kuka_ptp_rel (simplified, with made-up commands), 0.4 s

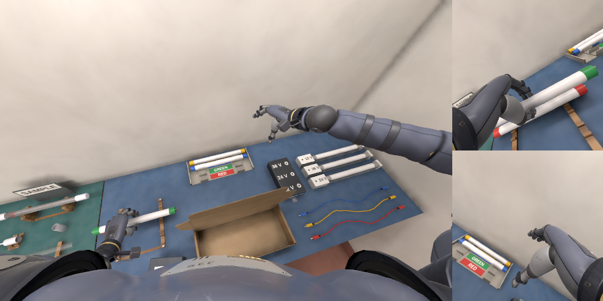R joints 71 58 -88 113 46 -34 53, 550 -139 1121, 13 29 -95, 89 39 24, 96, tips 15 -12 123, 21 106 124, 4 106 125, -13 107 122, -28 104 102. L joints 20 72 -108 110 -57 -70 150, 270 368 874, 36 -4 -93, -90 -26 -34, 23, tips 15 -27 124, 24 -65 125, 7 -65 124, -10 -42 57, -22 -41 51. Torso joints 893. Base. Head 0 56. Camera 122 0 1592, 57 0 -82, 0 -100 0

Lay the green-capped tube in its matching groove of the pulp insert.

R: PTP_REL {A1 -0.01, A2 -0.04, A3 -0.04, A4 -0.14, A5 0.07, A6 0.10, A7 -0.08}
L: PTP_REL {A1 7.17, A2 -2.86, A3 7.14, A4 -3.72, A5 10.41, A6 10.55, A7 -7.28}
L: GRIP(8.0)
L: SET_little({little_x -0.4, little_y -1.0, little_z -0.9})
